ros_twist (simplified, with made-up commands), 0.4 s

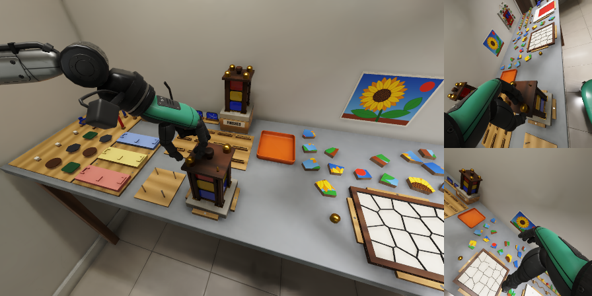R 408 -363 419, 1 0 -100, 100 -1 1, 96, tips 15 -12 123, 21 106 124, 4 106 125, -13 107 122, -28 104 102. L 420 134 193, 0 0 -100, -48 88 0, 24, tips 15 -27 124, 24 -67 126, 6 -67 125, -10 -40 66, -21 -39 59. Base. Head 9 33. Camera 161 14 462, 72 13 -68, 15 -99 -2

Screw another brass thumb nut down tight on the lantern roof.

right_twist: {linear: {x: 0.000, y: 0.000, z: 0.000}, angular: {x: 0.00, y: 0.00, z: 0.00}}
right_gripper: {position: 0.096}
right_thumb: {thumb_x: 0.000, thumb_y: 0.000, thumb_z: 0.000}
right_index: {index_x: 0.000, index_y: 0.000, index_z: 0.000}
right_middle: {middle_x: 0.000, middle_y: 0.000, middle_z: 0.000}
right_ring: {ring_x: 0.000, ring_y: 0.000, ring_z: 0.000}
right_little: {little_x: 0.000, little_y: 0.000, little_z: 0.000}
left_twist: {linear: {x: -0.003, y: 0.000, z: 0.001}, angular: {x: 0.01, y: 0.00, z: 1.64}}
left_gripper: {position: 0.024}
left_thumb: {thumb_x: 0.000, thumb_y: 0.000, thumb_z: 0.000}
left_index: {index_x: 0.000, index_y: 0.000, index_z: 0.000}
left_middle: {middle_x: 0.000, middle_y: 0.000, middle_z: 0.000}
left_ring: {ring_x: 0.000, ring_y: 0.000, ring_z: 0.000}
left_little: {little_x: 0.000, little_y: 0.000, little_z: 0.000}
cmd_vel: {linear: {x: 0.000, y: 0.000}, angular: {z: 0.000}}
head: {pan: 0.00, tilt: 0.00}
